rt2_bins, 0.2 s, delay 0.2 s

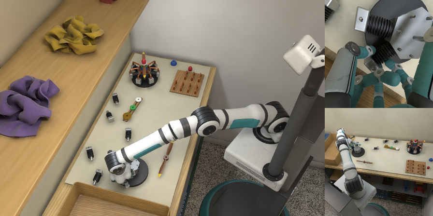R 494 558 74, 14 -23 -96, -96 -26 -8, 30, tips 0 -24 147, 117 -38 125, 11 18 147, -14 18 147, 20 7 93. Base. Camera -181 1075 1487, 43 -52 -74, -77 -64 0

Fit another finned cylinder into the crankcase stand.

0 128 128 128 128 128 128 197 128 112 132 128 128 128 132 139 131 123 139 131 128 128 128 128 128 128
